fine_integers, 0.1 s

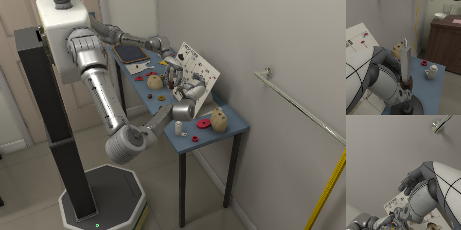R 502 -235 1160, 10 99 -3, 99 -10 4, 37, tips 14 24 134, 26 77 135, 7 77 135, -11 43 71. L 511 -17 995, -39 -35 -85, -68 73 1, 24, tips 15 -30 134, 25 -70 135, 6 -69 135, -11 -47 60. Base. Camera -63 -1262 1916, 32 70 -64, 90 -43 -1
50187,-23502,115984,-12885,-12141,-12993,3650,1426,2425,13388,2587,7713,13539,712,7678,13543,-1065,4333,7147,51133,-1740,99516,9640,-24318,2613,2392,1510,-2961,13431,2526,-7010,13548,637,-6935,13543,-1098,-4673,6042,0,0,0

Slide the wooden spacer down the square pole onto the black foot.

50190,-23492,115982,-12890,-12152,-12990,3672,1449,2480,13392,2585,7737,13537,709,7684,13540,-1063,4333,7157,51048,-1728,95129,9683,-24339,2623,874,1698,-4404,13059,2418,-6189,13344,686,-6242,13247,-1097,-4680,6045,1,-1,-1
